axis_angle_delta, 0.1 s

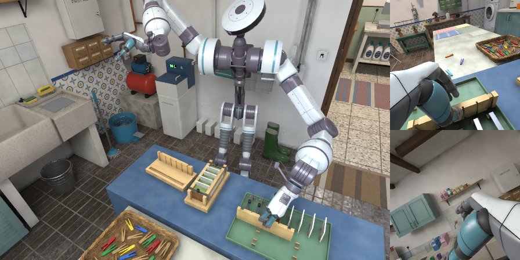R 473 -581 668, 68 -67 -30, -55 -73 39, 119, tips 21 -14 152, 30 130 154, 6 130 155. L 822 261 103, -7 -35 -93, -98 19 1, 24, tips 21 -35 153, 29 -80 155, 6 -80 154. Base. Camera 1494 212 1024, -76 -28 -58, -31 95 -5

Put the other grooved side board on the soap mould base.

left position: -0.2 0.0 -1.6; gripper: 2.7; thumb: 0.0 0.1 0.0; index: 0.0 -0.2 0.0; middle: 0.0 -0.2 0.0
base: 0.0 0.0 0.0
